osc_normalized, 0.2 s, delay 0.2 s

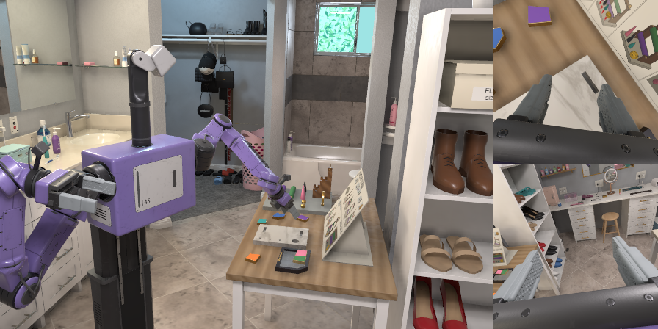R 351 -351 481, 82 55 -19, 55 -83 -2, 94. L 258 599 112, 17 58 -80, 96 -28 0, 62. Base. Camera 1124 -834 809, -59 76 -28, 79 61 1

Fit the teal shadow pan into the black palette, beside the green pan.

[0.000, 0.000, 0.000, 0.000, 0.000, 0.000, -1.00, -0.227, 0.001, -0.045, 0.026, -0.008, 0.224, -0.32, 0.000, 0.000, 0.000]
